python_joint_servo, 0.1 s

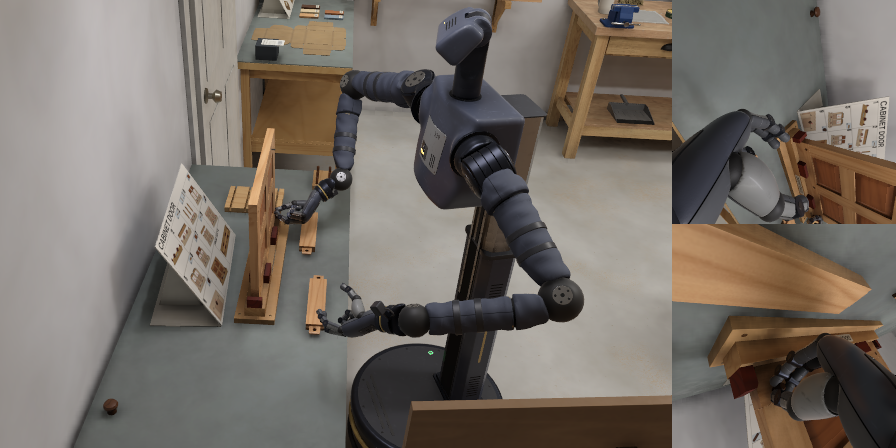R joints 55 66 -120 110 -52 -48 2, 466 -319 88, 97 -25 -4, 14 69 -71, 0, tips 16 41 124, 25 56 125, 6 52 125, -10 43 56, -22 42 51. L joints -30 59 4 113 115 -26 62, 433 270 212, 33 -94 4, -65 -20 74, 67, tips 15 -6 124, 24 -88 126, 6 -88 126, -10 -40 66, -22 -39 59. Torso joints 792. Base. Camera 759 1440 1268, -22 -80 -56, -97 23 5
right.servo_j([0.961, 1.151, -2.094, 1.924, -0.907, -0.834, 0.035])
right.gripper.move(0.000)
right.move_thumb(0.016, 0.041, 0.124)
right.move_index(0.025, 0.056, 0.125)
right.move_middle(0.006, 0.052, 0.125)
right.move_ring(-0.010, 0.043, 0.056)
right.move_little(-0.022, 0.042, 0.051)
left.servo_j([-0.522, 1.032, 0.065, 1.981, 2.005, -0.459, 1.076])
left.gripper.move(0.067)
left.move_thumb(0.015, -0.006, 0.124)
left.move_index(0.024, -0.088, 0.126)
left.move_middle(0.006, -0.088, 0.126)
left.move_ring(-0.010, -0.040, 0.066)
left.move_little(-0.022, -0.039, 0.059)
torso.move(0.792)
base.move(0.000, 0.000, 0.000)

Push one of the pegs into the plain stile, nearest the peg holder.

right.servo_j([0.962, 1.149, -2.093, 1.921, -0.906, -0.834, 0.035])
right.move_thumb(0.019, 0.050, 0.120)
right.move_index(0.022, 0.047, 0.122)
right.move_middle(0.006, 0.051, 0.125)
right.move_ring(-0.010, 0.043, 0.055)
right.move_little(-0.021, 0.041, 0.052)
left.servo_j([-0.519, 1.032, 0.063, 1.980, 2.005, -0.459, 1.076])
left.move_ring(-0.010, -0.041, 0.066)
left.move_little(-0.021, -0.039, 0.058)
